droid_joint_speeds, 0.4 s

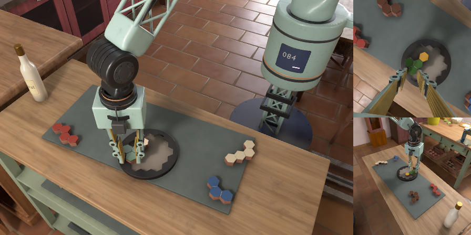R joints 18 56 77 0 47 132, 926 -294 57, 1 0 -100, -49 87 0, 37. Torso joints 158. Camera 1307 82 787, -59 -33 -74, -49 87 0

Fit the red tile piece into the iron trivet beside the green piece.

[0.09, -0.02, -0.18, 0.01, 0.20, 0.05, 0.56, 0.000]
